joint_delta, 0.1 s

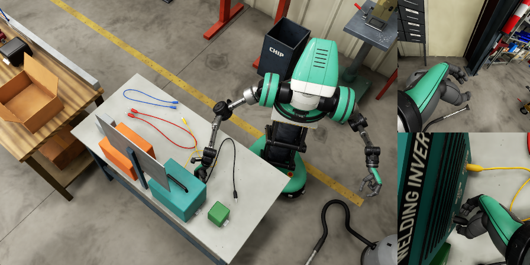R joints 24 50 -6 89 41 -80 140, 571 -466 70, 75 30 -59, -30 -64 -71, 32, tips 15 23 124, 24 71 125, 6 70 125, -10 40 66, -21 39 59. L joints -17 29 36 137 33 -63 79, 445 403 194, 71 -41 -57, -51 -86 0, 28, tips 15 -26 124, 24 -68 125, 6 -69 126, -10 -40 66, -21 -39 60. Torso joints 290. Base. Camera 1249 -289 1936, -47 -13 -87, -25 97 -1

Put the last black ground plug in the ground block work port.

R456531547554528474508499t499500500i500500500m500500500r500500500l500500500 L500500500500500500500499i500500500r500500500l500500499 B500500500
